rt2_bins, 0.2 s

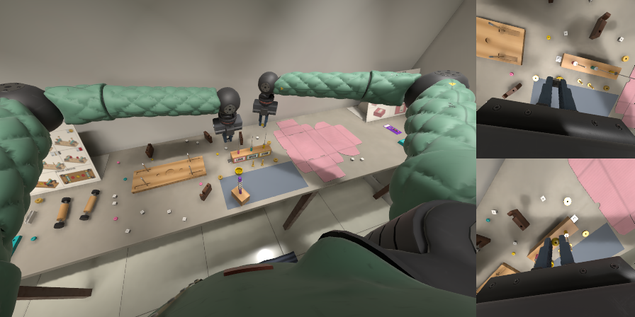R 749 -355 184, 0 0 -100, -51 -86 0, 15. L 663 -143 208, 18 0 -98, 0 -100 0, 13. Base. Head -17 49. Camera 139 -28 696, 62 -19 -76, -30 -95 0

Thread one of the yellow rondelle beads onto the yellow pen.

0 118 128 132 128 128 156 234 128 128 128 128 128 128 234 128 128 128 128 128
